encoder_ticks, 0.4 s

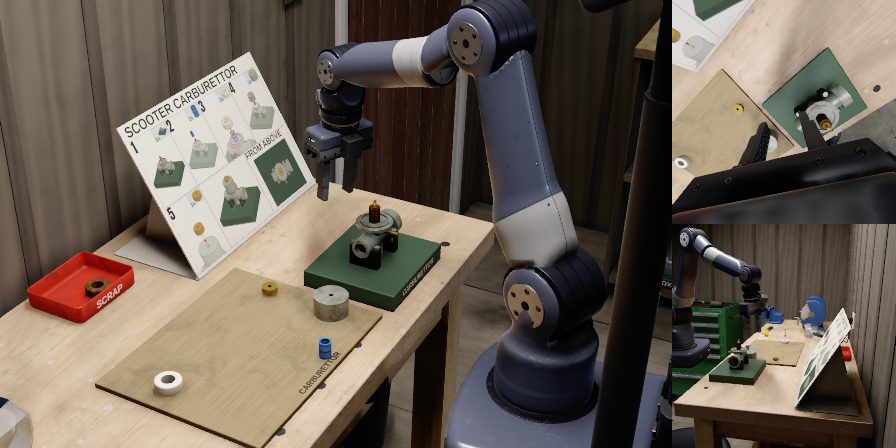R joints 28 29 80 2 68 1, 479 -218 174, 7 0 -100, -50 -86 -4, 43. Torso joints 526. Base. Camera -122 1259 1017, 33 -80 -50, -93 -38 0
2372,2379,2956,2073,2820,2061,43,526,0,0,2048

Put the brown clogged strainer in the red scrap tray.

2443,2349,2998,2049,2844,2053,43,526,0,0,2048
